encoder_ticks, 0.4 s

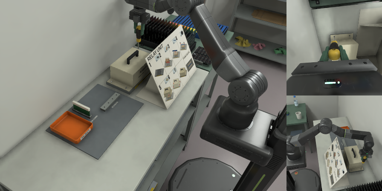R joints 16 63 33 0 84 74, 729 -264 210, -1 0 -100, -100 0 1, 31. Torso joints 527. Base. Camera 74 901 934, 34 -66 -68, -87 -50 5
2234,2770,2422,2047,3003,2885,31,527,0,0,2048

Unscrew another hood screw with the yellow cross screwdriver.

2233,2777,2435,2047,2983,2881,22,527,0,0,2048
